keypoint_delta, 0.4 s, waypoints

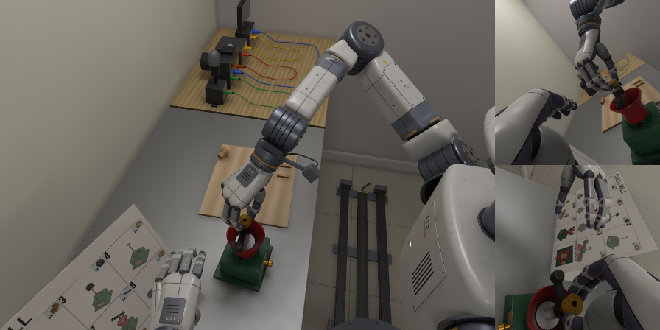R -6 637 449, -2 100 -1, -80 -2 -59, 21, tips 15 29 124, 23 65 125, 7 64 125, -10 43 56, -22 42 51. L -97 632 291, 3 82 57, -5 57 -82, 96, tips 15 12 123, 21 -106 124, 4 -106 125, -13 -107 122, -28 -104 102. Base. Camera 835, 0 72 69, 100 0 0

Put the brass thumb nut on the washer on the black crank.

R500505500488500491512500509t502520494i498490496m500490496r500500500l500500500 L500499500 B500499500
